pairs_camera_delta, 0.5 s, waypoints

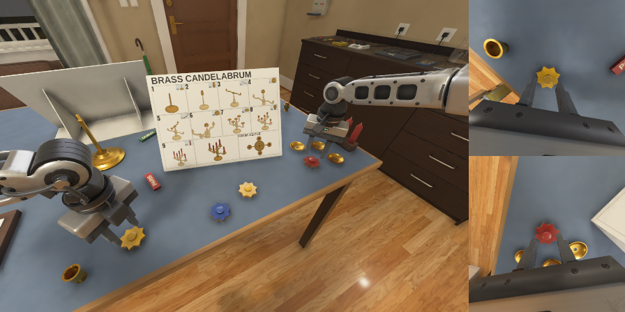R 270 -12 598, 0 74 67, -89 -31 34, 37. L -247 166 401, 0 74 67, 39 -62 68, 37. Base. Camera 447, 0 -74 -67

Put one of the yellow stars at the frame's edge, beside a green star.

R: position x=+2 y=+20 z=+20 | L: position x=+1 y=+19 z=+21 rotation rx=+0.1 ry=+0.1 rz=+0.0 | base forward=+0 left=+0 turn_left=+0.0
